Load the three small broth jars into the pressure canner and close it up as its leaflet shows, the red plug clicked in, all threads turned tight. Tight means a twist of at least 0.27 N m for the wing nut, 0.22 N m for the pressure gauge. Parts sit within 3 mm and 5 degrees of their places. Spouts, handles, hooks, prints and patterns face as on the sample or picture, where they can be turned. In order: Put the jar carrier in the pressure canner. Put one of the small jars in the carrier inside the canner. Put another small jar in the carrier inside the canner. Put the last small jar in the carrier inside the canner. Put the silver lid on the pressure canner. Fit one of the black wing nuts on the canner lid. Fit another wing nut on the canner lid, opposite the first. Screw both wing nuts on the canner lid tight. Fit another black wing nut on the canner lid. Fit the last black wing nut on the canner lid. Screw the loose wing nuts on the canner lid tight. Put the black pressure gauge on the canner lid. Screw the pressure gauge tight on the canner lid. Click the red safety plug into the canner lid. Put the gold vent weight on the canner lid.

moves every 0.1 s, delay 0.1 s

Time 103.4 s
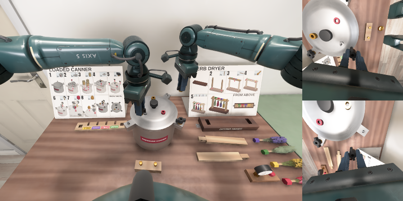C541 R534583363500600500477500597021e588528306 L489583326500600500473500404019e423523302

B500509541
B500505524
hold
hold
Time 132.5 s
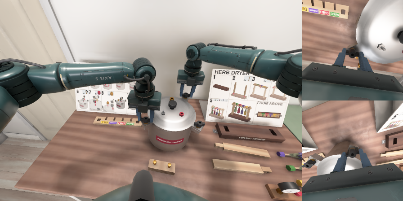C541 R543599369500600500599500486039e586534308 L493598330500600501599500486038e424538303

R501500501500503500513 L500500499499503500513
hold
L500500500500502500500
hold
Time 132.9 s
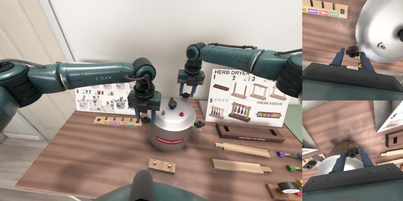C541 R544599370500600499599500484048e586534308 L493598329500600500599500484051e424538303

R500499499 L500499500
R501492498 L500492500
R503483497 L500484498
R508473490 L499477492500503500500
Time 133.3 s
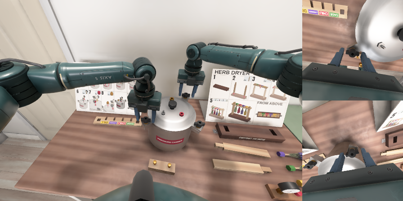C541 R544597369500600499599500483052e586533308 L494597329500600500599500483051e424538303

R514467482500499500500 L499477484500506500500
R524474471 L499493474500509500500e492492497
R531486463500499500515 L499512466500511500500
R535501458500499500500e546498467 L499531462500513500500
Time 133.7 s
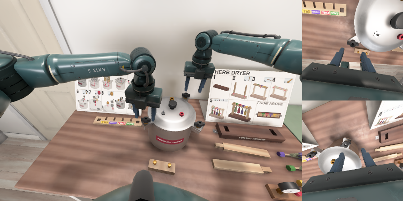C541 R550586362500600500599500484052e596528303 L493589323500600500597500476051e422534302

R536510456500499500500e545502463 L499541462500513500494
R537517454499499500500e543509460 L498544463499512500500
R537519455499498500500e539512458 L499540466499511500500
R537519455e535514456 L500531475500509500500
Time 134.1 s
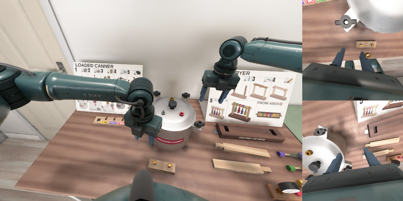C541 R565588344500600501599500485067e615529288 L493605307500600500591500458045e419540302

R537518455e531514453 L500519484500506500500
R537519455499499500500e528515449 L500509492
R537518455e524517446 L500503497
R536518456500499499500
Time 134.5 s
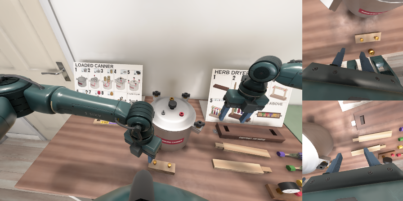C541 R581596325499600500599501487067e629535268 L493614299500600500587500450045e420545302

R537519454500499499500
R536518455499498500500
R537518455
R536518456e497517439
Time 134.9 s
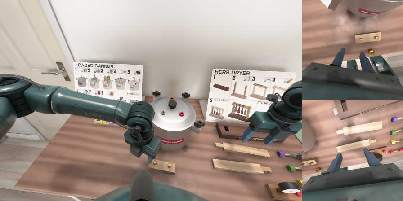C541 R596604307500600500599500489067e636543243 L493614299500600500587500450045e420545302

R536518455500499499500
R534517457
R532516460
R524512471499499500500
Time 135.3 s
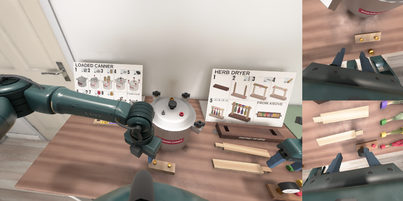C541 R611611288500600501600500491067e633549217 L493614299500600500587500450045e420545302

R516507481e491505478
R508503492e496503490
hold
hold
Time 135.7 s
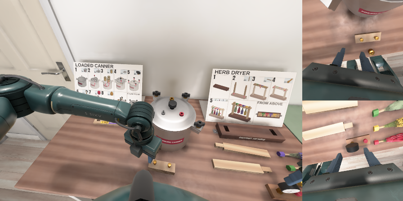C541 R619615279500600500600500491067e629550206 L493614299500600500587500450045e420545302

hold
R500500500
hold
R500503500
R499507500
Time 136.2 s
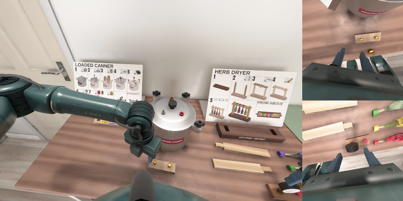C541 R619615279500600500600500491067e629549206 L493614299500600500587500450045e420545302

R499514500
R499520500
R499523501e502502505
R500523501
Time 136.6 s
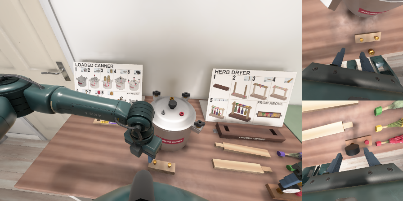C541 R619621279500600500600500491067e630549207 L493614299500600500587500450045e420545302

R500519500501500500460
R500513500501500500460
R500507500500500500460
R500503500500500500460
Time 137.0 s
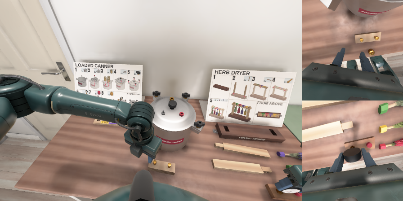C541 R619629280500600500600500491050e631550209 L493614299500600500587500450045e420545302

R500502499500500500490
R500502499500500500490
R500502500500500500490
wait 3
R500494500
